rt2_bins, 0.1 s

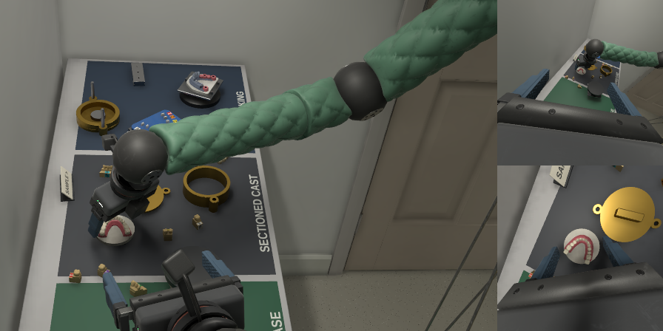R 852 -182 37, 22 -26 -94, -76 -65 0, 81. L 783 193 326, 26 -90 -35, -96 -27 -2, 110. Camera 813 713 948, -16 -74 -65, -99 12 11

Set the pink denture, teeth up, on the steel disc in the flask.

0 128 128 124 128 128 130 67 128 128 128 128 128 128 0
